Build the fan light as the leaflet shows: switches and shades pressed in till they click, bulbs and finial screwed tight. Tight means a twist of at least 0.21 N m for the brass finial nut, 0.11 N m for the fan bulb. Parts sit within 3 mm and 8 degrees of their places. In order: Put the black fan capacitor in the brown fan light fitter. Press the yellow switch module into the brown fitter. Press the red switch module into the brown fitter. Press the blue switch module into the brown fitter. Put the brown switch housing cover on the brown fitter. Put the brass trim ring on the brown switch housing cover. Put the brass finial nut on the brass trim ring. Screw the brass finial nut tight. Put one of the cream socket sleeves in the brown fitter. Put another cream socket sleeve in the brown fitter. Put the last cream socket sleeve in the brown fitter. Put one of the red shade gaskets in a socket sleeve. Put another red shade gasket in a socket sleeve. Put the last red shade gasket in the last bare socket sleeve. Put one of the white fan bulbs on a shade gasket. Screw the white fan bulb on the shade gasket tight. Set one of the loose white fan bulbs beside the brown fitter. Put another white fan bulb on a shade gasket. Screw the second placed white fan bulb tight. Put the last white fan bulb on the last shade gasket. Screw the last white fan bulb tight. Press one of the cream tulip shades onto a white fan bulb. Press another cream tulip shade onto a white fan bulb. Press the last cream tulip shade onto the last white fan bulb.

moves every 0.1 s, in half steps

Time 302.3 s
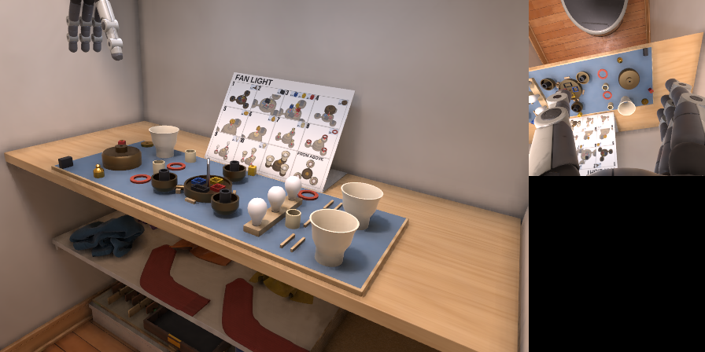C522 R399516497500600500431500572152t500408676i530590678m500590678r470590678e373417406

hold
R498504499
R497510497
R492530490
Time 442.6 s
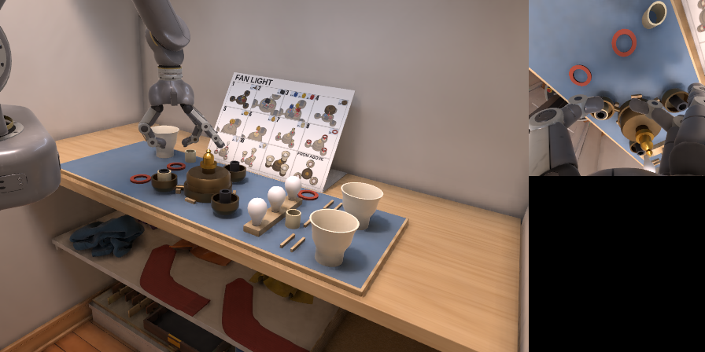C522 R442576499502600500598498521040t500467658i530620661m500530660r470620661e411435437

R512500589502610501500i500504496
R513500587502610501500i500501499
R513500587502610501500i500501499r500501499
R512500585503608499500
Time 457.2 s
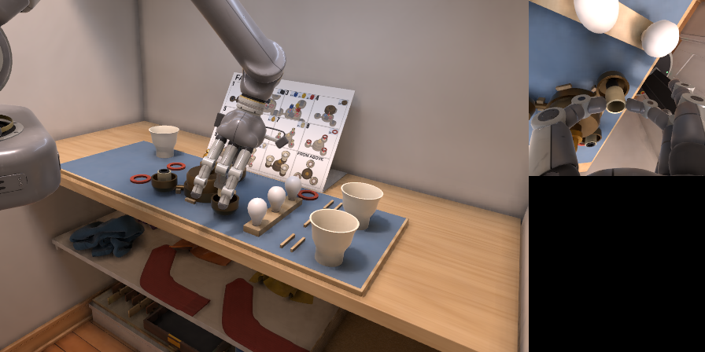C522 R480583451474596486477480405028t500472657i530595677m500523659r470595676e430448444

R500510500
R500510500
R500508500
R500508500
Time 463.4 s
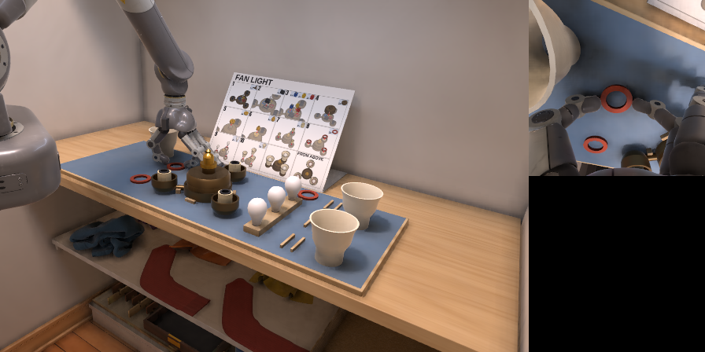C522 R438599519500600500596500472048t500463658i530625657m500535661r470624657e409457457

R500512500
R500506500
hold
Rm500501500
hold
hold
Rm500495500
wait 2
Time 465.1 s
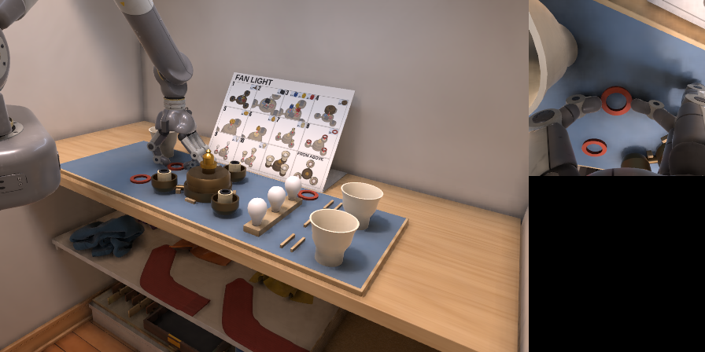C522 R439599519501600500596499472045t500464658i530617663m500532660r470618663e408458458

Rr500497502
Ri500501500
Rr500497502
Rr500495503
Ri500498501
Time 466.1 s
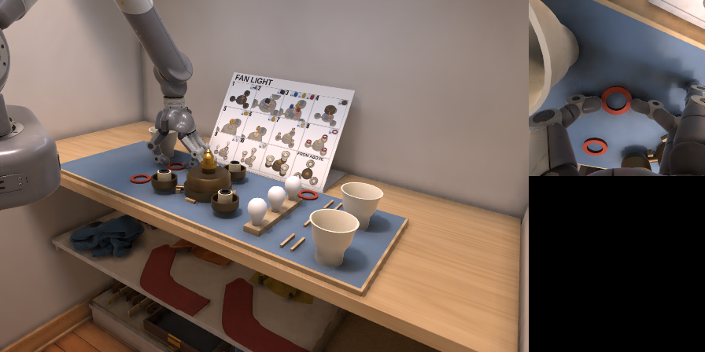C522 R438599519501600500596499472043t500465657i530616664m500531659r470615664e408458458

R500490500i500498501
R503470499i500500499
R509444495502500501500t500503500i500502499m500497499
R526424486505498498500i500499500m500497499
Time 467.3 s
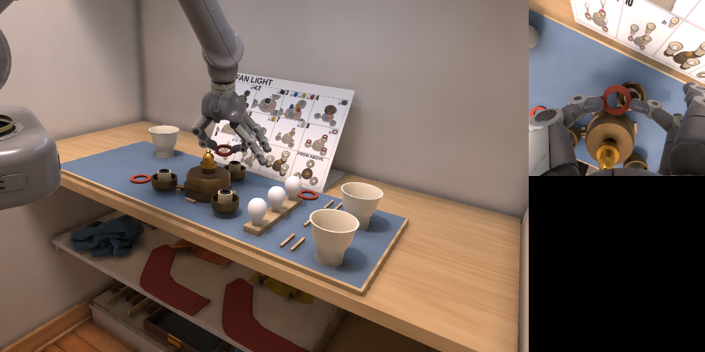C522 R475578502501596528598504482040t500467658i530612666m500530660r470613666e434439432

R537522482509500500500
R514512493505500498500
R503506499503500499500
hold
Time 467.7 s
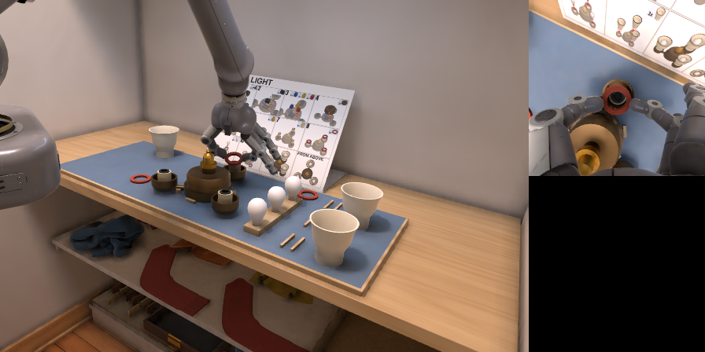C522 R482583498501594534599505484040t500467658i530612666m500530660r470613666e441440428

R501500498
hold
hold
hold
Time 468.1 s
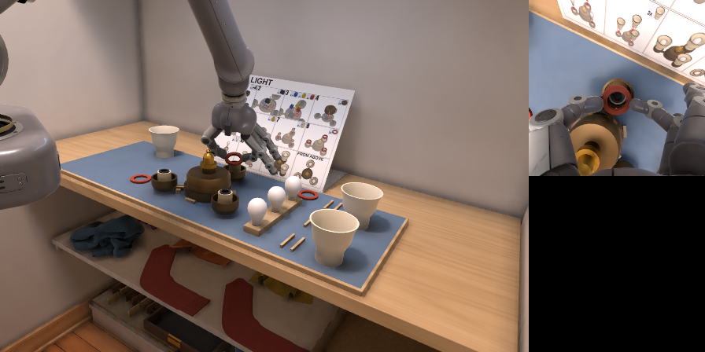C522 R482583498501594535599505484040t500467658i530612666m500530660r470613666e441440428

R499506497502502492500
R500512496504502486500
R499512497504500491500
R501512503502500496500
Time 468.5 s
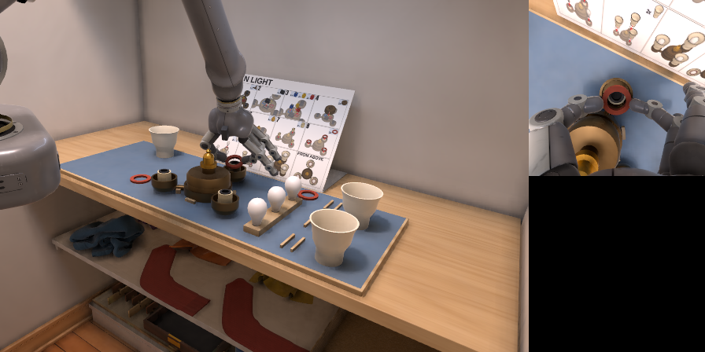C522 R482585498507593537599499483040t500467658i530612666m500530660r470613666e442440427

R501508507498500499500
R499502511495500502500
R500500509485500504500
R502504505474500504500
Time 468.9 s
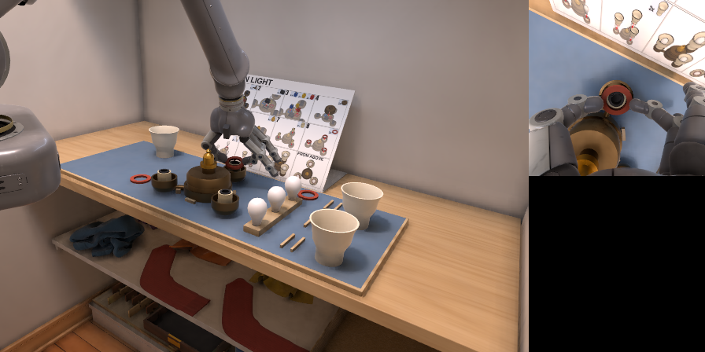C522 R483586499506595531599499483040t500467658i530612666m500530660r470613666e438442433

R498504508470500504500
R499504506465500504500
R504506502470500504500
R502510501477500503500
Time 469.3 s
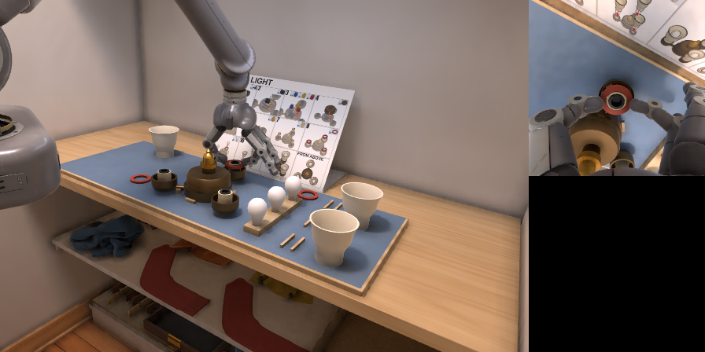C522 R483588500503600507599499483040t500467658i530612666m500530660r470613666e427450447

R499510497486500502500
R499508497
R501506498
hold
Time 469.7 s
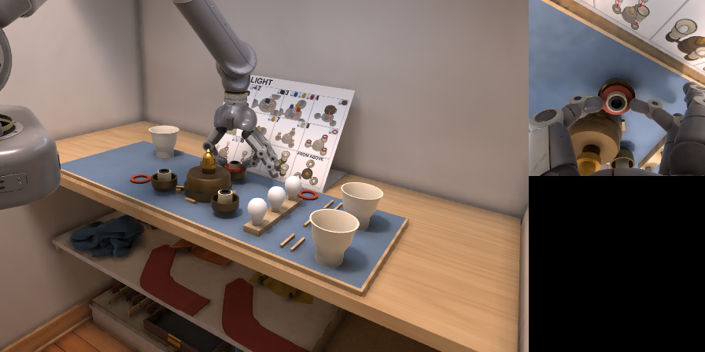C522 R483589499502600503599499483040t500467658i530612666m500530660r470613666e426453450

hold
hold
hold
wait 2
Rm500498500
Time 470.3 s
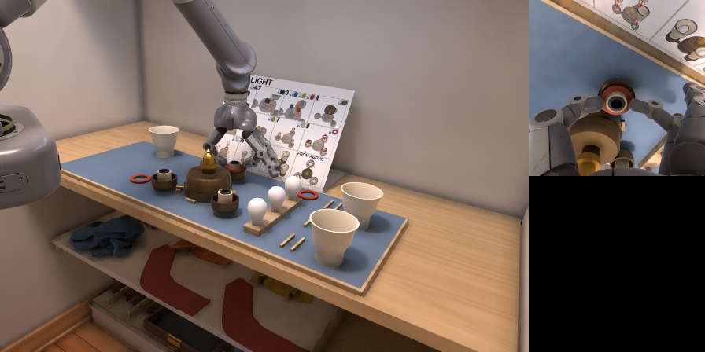C522 R483589500502600503599499483041t500467658i530612666m500531660r470613666e426453450

Rt500501500m500499500
Rt500499500m500501500
Rt500497500m500503500
Rt500495501m500504501
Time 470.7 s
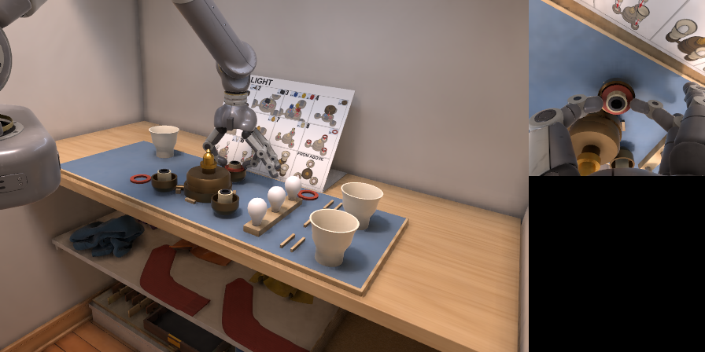C522 R483589500502600503599499483042t500466658i530612666m500532660r470613666e426453450

Rt500495502i500503498m500505503r500503498
Rt500497502i500508495r500507495
Ri500508494r500509493
Rt500500499i500507495
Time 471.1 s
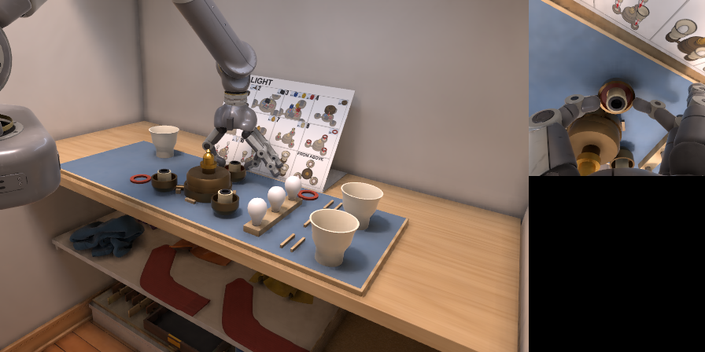C522 R483589500502600503599499483051t500462660i530619662m500536663r470619661e426453450

R500498500t500500499r500504497
Rt500499501
R500498500
R500498500i500501499r500501499
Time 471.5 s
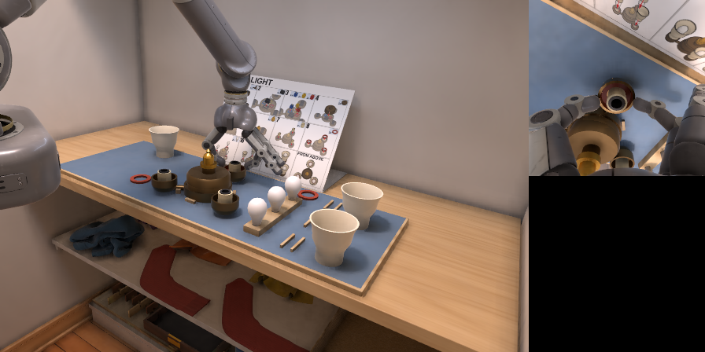C522 R483589500502600503599499483052t500461661i530623658m500536663r470623658e426453450

R500498500
hold
Ri500501499
hold
R500498500t500502499m500499500
R498492499t500503498i500497503m500497499r500497503
R490480498500496500500t500501499i500500499m500499500r500501500
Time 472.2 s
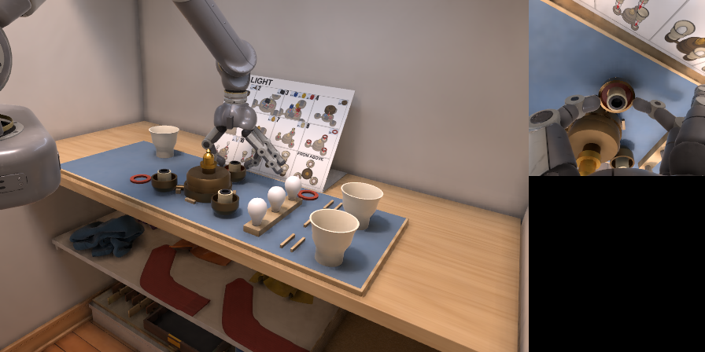C522 R482588500502600503599499483050t500462660i530624658m500535663r470624658e426452449

R473464496500490500500t500501500i500497502m500498500r500497503
R445458495500480500500i500497502
R410464489497466501500t500501500i500499501m500499499r500496503
R381478487497456501500i500501499r500497503
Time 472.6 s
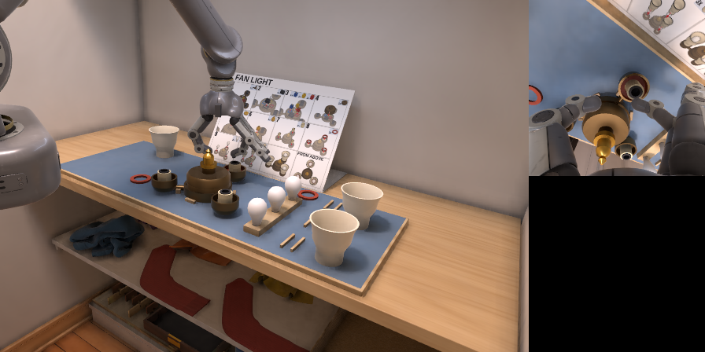C522 R470580498501600503600499499047t500463660i530616664m500534663r470621661e419443444

R364500486497450501500
R360522484496448500500t500500499i500508493m500501499r500505495
R360542484496448500500i500510491
R368554485497452503500
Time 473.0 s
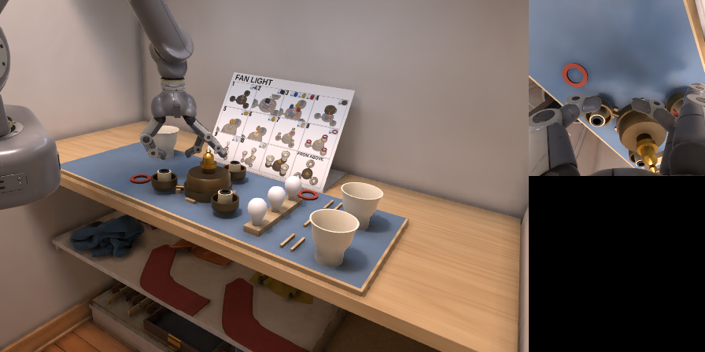C522 R443583495501600502594498534047t500464659i530618663m500534662r470621660e408437440

R388556486497460503500i500505496
R419548489497470501500i500505496
R452530493500482500500i500503497
R479512497500492500500
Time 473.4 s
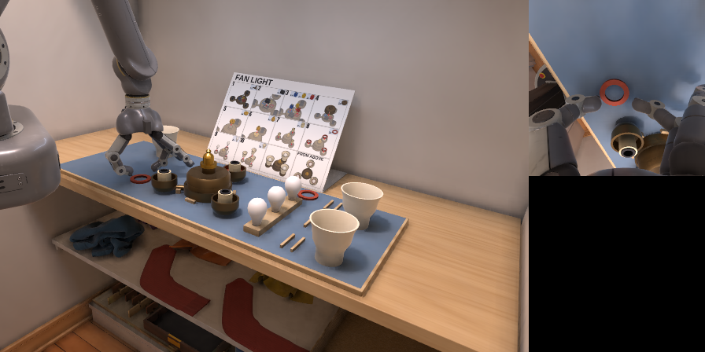C522 R421594492501600500581499559048t500463659i530624658m500534661r470624657e402440444

R494502499
Ri500503497
hold
hold
